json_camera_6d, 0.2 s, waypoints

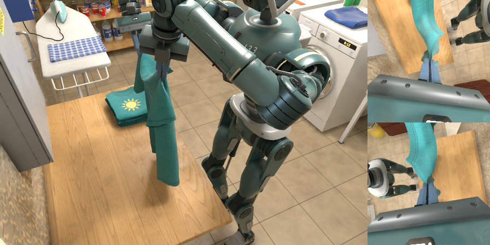R -140 -230 934, 21 94 27, -89 30 -34, 2. L -56 -127 722, -14 57 81, 98 20 3, 3. Base. Camera 928, 0 -74 -68
{"right": {"position": [-0.140, -0.230, 0.934], "rotation": [0.397, 0.174, -0.901, -0.893, 0.300, -0.335], "gripper": 0.002}, "left": {"position": [-0.056, -0.127, 0.722], "rotation": [0.144, -0.797, 0.586, 0.980, 0.199, 0.030], "gripper": 0.003}, "base": [0.000, 0.000, 0.000]}

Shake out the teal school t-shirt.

{"right": {"position": [-0.147, -0.245, 0.918], "rotation": [0.398, 0.187, -0.898, -0.894, 0.299, -0.334], "gripper": 0.000}, "left": {"position": [-0.055, -0.117, 0.717], "rotation": [-0.010, -0.811, 0.585, 0.993, 0.062, 0.103], "gripper": 0.004}, "base": [0.000, 0.000, 0.000]}
